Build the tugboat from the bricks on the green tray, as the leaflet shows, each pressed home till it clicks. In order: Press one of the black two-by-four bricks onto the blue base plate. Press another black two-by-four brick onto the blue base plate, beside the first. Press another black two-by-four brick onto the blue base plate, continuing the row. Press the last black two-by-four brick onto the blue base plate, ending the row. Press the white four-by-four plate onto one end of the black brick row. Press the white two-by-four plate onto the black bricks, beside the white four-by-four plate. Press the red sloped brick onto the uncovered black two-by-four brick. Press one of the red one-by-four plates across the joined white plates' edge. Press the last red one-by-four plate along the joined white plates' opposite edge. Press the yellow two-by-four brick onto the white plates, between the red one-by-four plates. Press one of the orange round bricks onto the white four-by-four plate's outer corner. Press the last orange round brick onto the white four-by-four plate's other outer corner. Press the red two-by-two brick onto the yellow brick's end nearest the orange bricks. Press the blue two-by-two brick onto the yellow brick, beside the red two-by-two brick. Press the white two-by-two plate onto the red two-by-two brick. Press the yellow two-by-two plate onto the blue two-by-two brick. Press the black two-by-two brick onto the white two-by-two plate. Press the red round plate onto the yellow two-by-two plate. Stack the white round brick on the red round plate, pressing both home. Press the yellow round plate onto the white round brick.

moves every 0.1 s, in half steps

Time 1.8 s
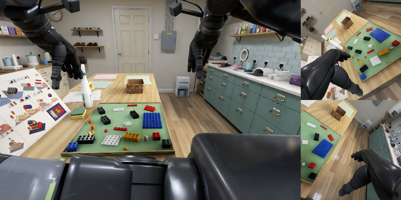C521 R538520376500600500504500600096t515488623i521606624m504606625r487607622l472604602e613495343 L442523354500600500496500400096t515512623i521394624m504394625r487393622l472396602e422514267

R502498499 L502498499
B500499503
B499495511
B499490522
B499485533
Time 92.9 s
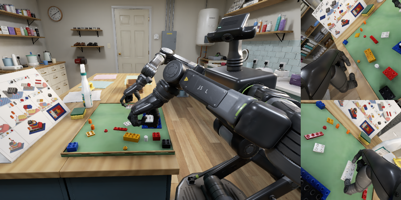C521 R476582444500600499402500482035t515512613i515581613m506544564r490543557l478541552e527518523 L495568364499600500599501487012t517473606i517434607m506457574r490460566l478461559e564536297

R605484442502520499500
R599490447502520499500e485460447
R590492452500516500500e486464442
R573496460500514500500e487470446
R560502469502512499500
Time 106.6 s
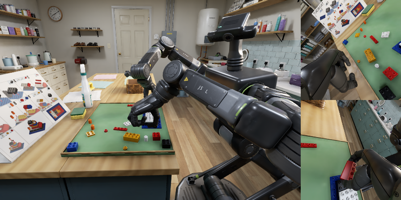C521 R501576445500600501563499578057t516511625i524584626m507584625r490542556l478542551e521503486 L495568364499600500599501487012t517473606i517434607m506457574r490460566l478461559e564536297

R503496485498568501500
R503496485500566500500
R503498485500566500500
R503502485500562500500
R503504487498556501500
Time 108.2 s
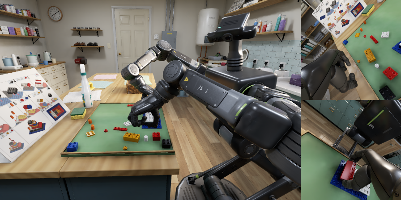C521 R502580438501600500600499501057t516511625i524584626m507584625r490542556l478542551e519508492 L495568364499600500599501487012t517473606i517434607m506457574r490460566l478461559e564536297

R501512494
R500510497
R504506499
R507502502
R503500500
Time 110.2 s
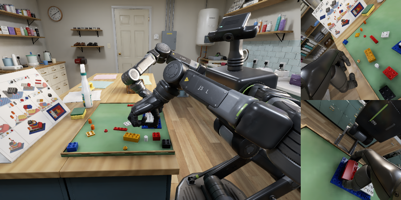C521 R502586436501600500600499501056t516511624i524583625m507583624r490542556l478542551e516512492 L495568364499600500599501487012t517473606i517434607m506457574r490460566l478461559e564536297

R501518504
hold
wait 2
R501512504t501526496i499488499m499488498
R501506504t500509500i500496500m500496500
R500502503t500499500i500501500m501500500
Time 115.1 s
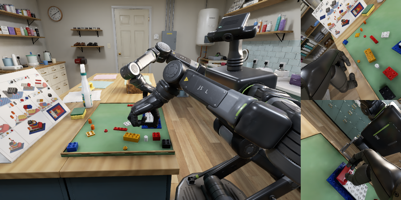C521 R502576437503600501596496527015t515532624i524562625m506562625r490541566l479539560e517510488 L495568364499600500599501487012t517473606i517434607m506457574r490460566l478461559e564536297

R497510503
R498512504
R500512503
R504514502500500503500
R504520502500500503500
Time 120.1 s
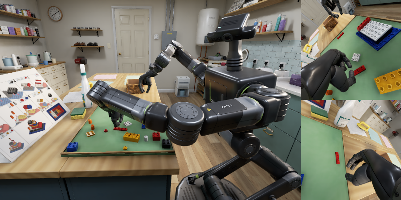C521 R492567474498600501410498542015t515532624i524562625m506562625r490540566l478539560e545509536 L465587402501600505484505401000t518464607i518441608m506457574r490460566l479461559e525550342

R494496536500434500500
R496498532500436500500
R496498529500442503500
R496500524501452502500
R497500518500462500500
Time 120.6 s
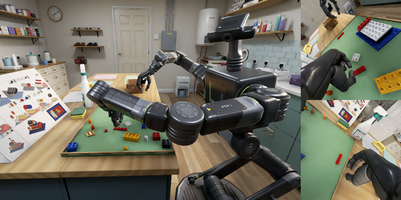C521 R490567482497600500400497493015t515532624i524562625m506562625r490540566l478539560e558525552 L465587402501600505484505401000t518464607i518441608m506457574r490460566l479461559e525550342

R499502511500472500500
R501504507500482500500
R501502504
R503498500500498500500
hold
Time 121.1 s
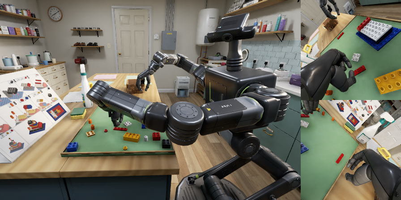C521 R490568484497600499402497479015t515532624i524562625m506562625r490540566l478539560e561529554 L464587402501600505484505401000t518464607i518441608m506457574r490460566l479461559e525550342

hold
R502498499
hold
L503498497
R502498496 L502498496
L503498495
hold
R502496496
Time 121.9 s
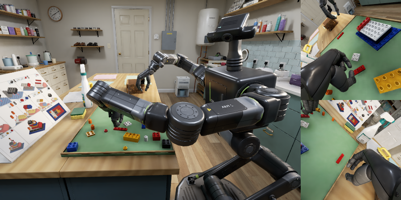C521 R490568484497600499402497479015t515532624i524562625m506562625r490540566l478539560e561529554 L465587402501600505484505401000t518464607i518441608m506457574r490460566l479461559e525550342

hold
L502498499
L502504499
L504516499
L504526499
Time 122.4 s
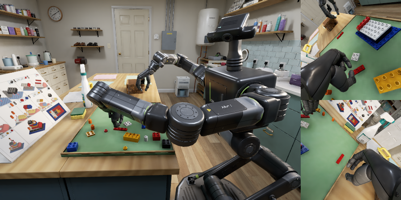C521 R490568484497600499402497479015t515532624i524562625m506562625r490540566l478539560e561529554 L465588402501600505484505401000t518464607i518441608m506457574r490460566l479461559e525551342

L504526499
L503522497
L503516497
L502510499
hold
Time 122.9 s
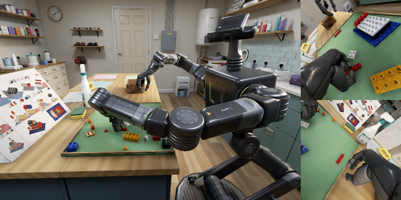C521 R490568484497600499402497479015t515532624i524562625m506562625r490540566l478539560e561529554 L465593402501600505484505401000t518464606i519442608m506457574r490460566l479461559e525554341

Lt500501500
hold
R502498499
Lt500499500i500502500
Lt500496500i500504500
hold
Lt500497501i500504501
Lt500502500i500500501
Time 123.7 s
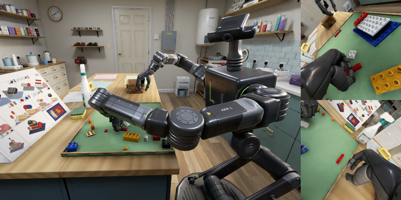C521 R490568484497600499402497479015t515532624i524562625m506562625r490540566l478539560e561529554 L465593402501600505484505401000t518462606i519445608m506457574r490460566l479461559e525554342

Lt500499499i500502499m500500498r500500498l500500499
Lt501497497i501503497m500500497r500500497l500500497
Lt500495498i501505498m500500497r500500497
Lm500500497r500500497l501500497
Lm500500497r500500497
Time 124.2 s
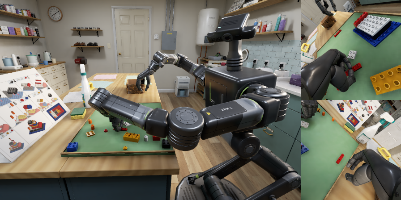C521 R490568484497600499402497479015t515532624i524562625m506562625r490540566l478539560e561529554 L465593402501600505484505401000t518462606i519446607m507457570r490460562l479460556e525554342

Lm500500497r500500497l500500498
hold
Lm500500497r500500497l500500498
hold
L504496499500496500500m500500497r500499498l500499498
L507484499500492500500
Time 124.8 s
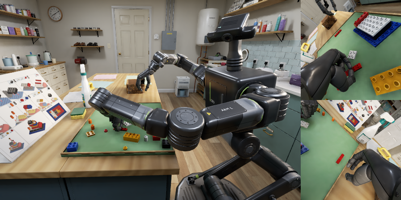C521 R489568484497600499402497479015t515532624i524562625m506562625r490540566l478539560e561529554 L465593402501600505486505401000t518462606i519447608m507457565r490460558l479460552e525554341

L513474503500484500500t500496498i500503498m500499498r500499499l500499499e506484476
L516468507500476500500t500498499i500502499r499498499
L525470511500464500500t501499499m500499501r499499501l500500501
L531474516500454500500m500500503
L535476518501446502500i500501499r500500502l501500502
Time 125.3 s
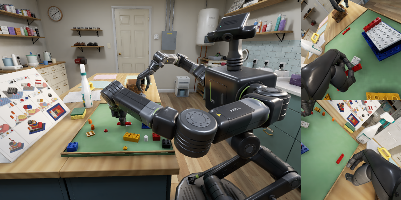C521 R490568484497600499402497479015t515532624i524562625m506562625r490540566l478539560e561529554 L470587405499600504514504401000t517463606i519447607m507456566r490458558l478459553e529551332

L538478521503440500500
L542478522503436500500t501497499i501502499e524462454
L543480524502434499500
L543482524500434500500m500500499r500500499l500500499
L540486524502434499500t501496498i500504498m500500498r500500498l500500498
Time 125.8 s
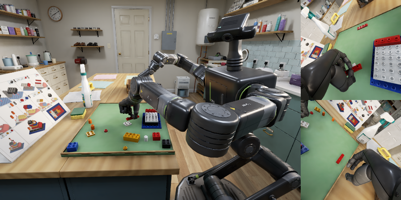C521 R490568484497600499402497479015t515532624i524562625m506562625r490540566l478539560e561529554 L480582411497600503563505423000t517462606i520447608m507456566r490458559l479459553e535542322

L540488524503434500500m500500497
L540490524502434499500m500499498r500499498l500499498
L540490524500434500500m500499498
L540490524500432500500
L539492522500436500500
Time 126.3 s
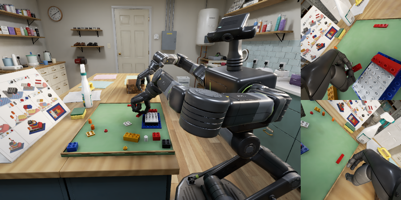C521 R490568484497600499402497479015t515532624i524562625m506562625r490540566l478539560e561529554 L489580417495600502595505469000t517462606i519447608m507455563r490457557l478458551e531535329

L538496521500440500500e475470564
L532500517500448500500e479476562
L527500514500458500500
L519502510500468500500
L514504507500478500500t501497499i500502499
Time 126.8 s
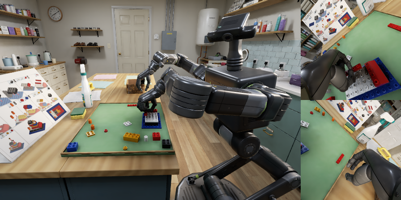C521 R490568484497600499402497479015t515532624i524562625m506562625r490540566l478539560e561528554 L495581421494600500600506506000t517462606i519447608m507455563r490457557l478458551e526530342

L510504502499488498500t501499499i500501499m500501502r500500501l501501501
Lm500501503r500501502l501501502
Lm500501504r500501503l501501503
L502498499t501498499i500502499
hold
hold
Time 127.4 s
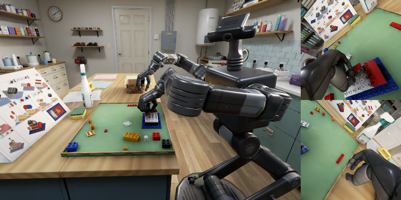C521 R490568484497600499402497479015t515532624i524562625m506562625r490540566l478539560e561528554 L496581422495600499599505509000t518463606i519447607m507456567r490458560l479459554e526530345

L503504503500508500500
L505510506501514502500
L502512506
L500510503500504500500
L503506500
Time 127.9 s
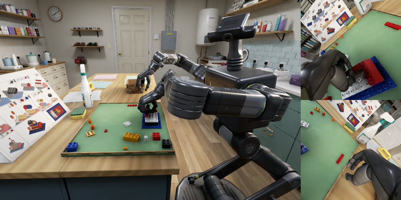C521 R490568484497600499402497479015t515532624i524562625m506562625r490540566l478539560e561528554 L496584423495600500600505503000t518463606i519447607m507456567r490458560l479459554e525532344

L507502499
L503500500
L498498501
L501498502
L504498502
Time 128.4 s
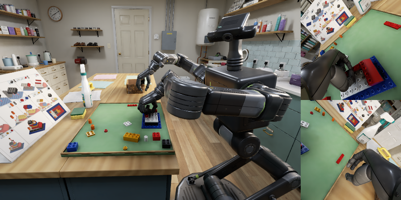C521 R490568484497600499402497479015t515532624i524562625m506562625r490540566l478539560e561528554 L496584423495600499600505503000t518463606i519447607m507456567r490458560l479459554e525532345

L504500502
L498500501
L499500498
L502500496
L503506495t501497499
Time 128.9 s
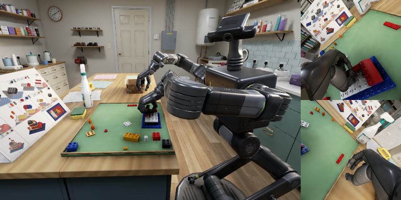C521 R490568484497600499402497479015t515532624i524562625m506562625r490540566l478539560e561528554 L496584424495600500600505503000t518463606i519447607m507456567r490458560l479459554e525533345

L503510495t500498500
L503514497
L502520496t500497499i500503499
L502522496t501497499m500500499r500500499l500500499
L502524496t501496499i501504499m500499498r500499498
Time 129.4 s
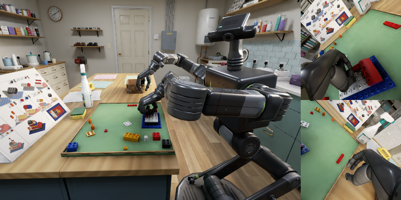C521 R490568484497600499402497479015t515532624i524562625m506562625r490540566l478539560e560528554 L496586424494600500600506503000t518463605i519446606m507456567r490458560l479459554e525534345

Lt500495499m500500497r500499497l500499498
Lm500499497
Ll500499498
Lr500499499
hold
L503518497t500498500i500502500
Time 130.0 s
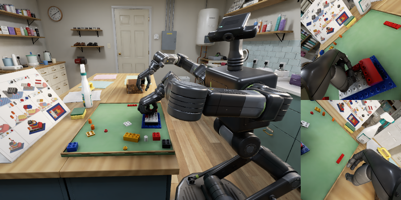C521 R490568484497600499402497479015t515532624i524562625m506562625r490540566l478539560e560528554 L496586424494600500600506503000t518463604i519446606m507455563r490457556l478458551e525534345

L503512497t500501500i500501500r500501500l500500501
L503506497i500499500
L503500497t500502501i500498501e500494500
L503496497t500503501i500497501e502490499
Lt500504502i500496501
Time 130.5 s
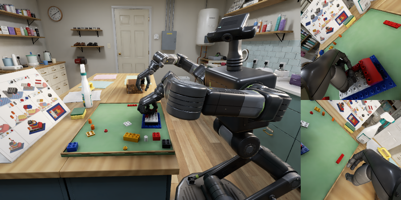C521 R489568484497600499402497479015t515532624i524562625m506562625r490540566l478539560e560529554 L496586424495600499600505503000t518465604i520444606m507455563r490458557l478458552e525533345

L503496497t500505502i499496500
Lt500502501i499496501m500501504r500501504l501502502
hold
L502496499m500501505r500501504l500501504
Lm500500505r500501504l500501504
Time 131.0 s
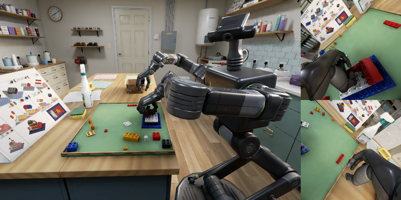C521 R490568484497600499402497479015t515532624i524562625m506562625r490540566l478539560e561528554 L496585424495600499600505503005t518467606i519439607m507456568r490459561l478460555e525533345

Li499499501m500500505r500501504l500501504
Lm499500504
Rt500498501i500502501 Lm499500503r500500502l501500502
Rt500489502i499513503m499493494 Lt499501501
Rt500475502i498525502m499482476 Lm500500501
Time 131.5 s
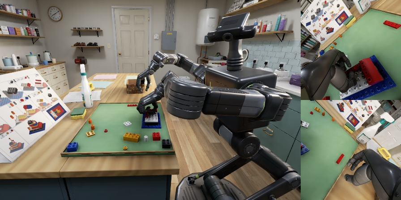C521 R490568484497600499402497479023t515525626i523570628m506557621r490540566l478539560e561528554 L496585424495600499600505503005t518468606i518438608m506456574r491460565l479461559e525533345

Rt501467500i496532500m500483461
Rt501469497i493529496m501492464
Rt500480496i494518496m501500476 Lr500500501
Rt500490497i496508497m500500489
Rm500500495
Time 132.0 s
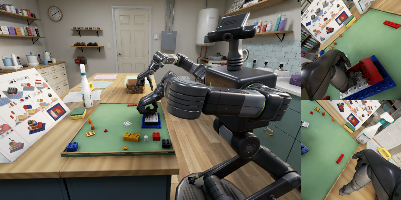C521 R490568484497600499402497479070t515489623i516605624m506544576r490540566l478539560e561528554 L496585424495600499600505503006t517468607i518438608m506456574r491460566l479461559e525533345

Rm500500498
hold
R500496497500502500500t500510502i500490502 L501494494
R499492496500508500500t500515501i500484501 L501488489
R496490495500516500500t500516498i500484497 L501478476501502502500
R492494494501526502500t500512492i500488490 L501472457500504500500
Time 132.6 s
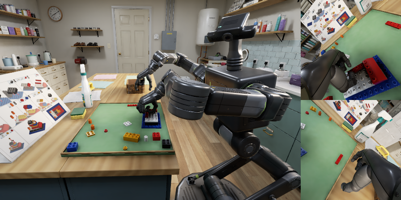C521 R489567484497600499401497486046t515505623i515587623m506544575r490540566l478539560e559527553 L496583421494600500600506502006t517468607i518438608m506456574r491460566l479461559e526532343

R490500490501536502500t500512484i500489483e472468479 L500468438500506500500
R487508487501548502500t501509486i501490487e462458469 L498464419500506500500
R481512487501556502500t500510490i501490493e449454457 L497462402500508500500
R477518485501564502500t501511496i501490498e438452447 L498462388500508500500
R477520485500568500500t501510499i501488500e432454437 L497462380500508500500
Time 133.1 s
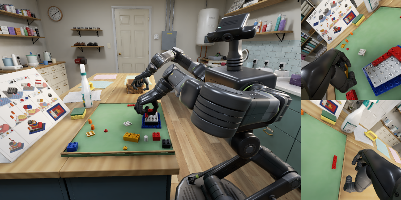C521 R484570481497600501405497531020t517522607i517570608m506544575r490540566l478539560e549517544 L495574398494600500600506496006t517468607i518438608m506456574r491460566l479461559e537530322

R477522485501570502500t501510500i501488500e429460429 L497466378500510500500
R477524485501568502500i501495500e429470424 L497470383500510500500
R476526484501568502500i501495500e429480421 L496474392500508500500
R477528485501570502500t500505500e434488420 L499478405500508500500
R476530486501568502500t500499499i500498499e438498422 L499486423500506500500
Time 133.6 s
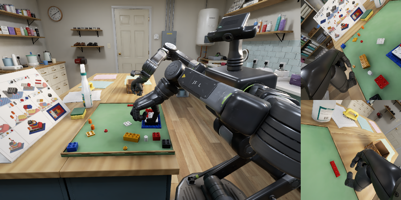C521 R478577477497600504439496579005t517532607i518560608m506544575r490540566l478539560e532510525 L495568372494600501599506488006t517468607i518438608m506456574r491460566l479461559e558533300

R477530488501566502500t500500498i500495498m500500498r500500499l501501498 L498492442500504500500
R480528488501560502500t500501500i500499500m500500499r500500501l501500500 L499496462
R484528490500552500500t500503501m500500501r500500501 L502502477500502500500
R486524493500544500500t501504501m500500501l500500501
R489520496500534500500t500501499i500498499r500500499
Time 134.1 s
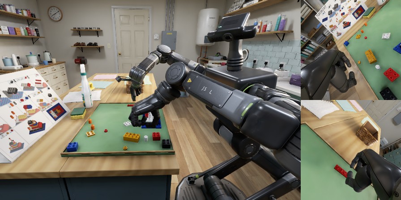C521 R473584474499600505481495598002t518534607i518559608m506543574r490540566l479539560e521514510 L495568364494600501599506486006t517468607i518438608m506456574r491460566l479461559e566535296

R493516498501524502500t500501500i499500500r500500499
R497512500501514502500t500501500i500501500
R500506500
hold
hold
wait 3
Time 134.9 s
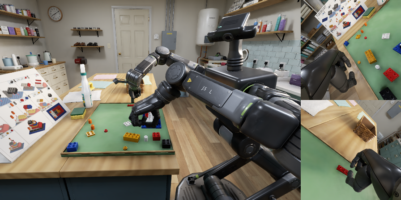C521 R472587474499600506489494599001t518535607i518559608m506544574r490540566l479539560e519516506 L495568364495600501599506486006t517468607i518438608m506456574r491460566l479461559e566535296

R501498504 L501498504
hold
hold
hold
R503510500497500500500
R503522500
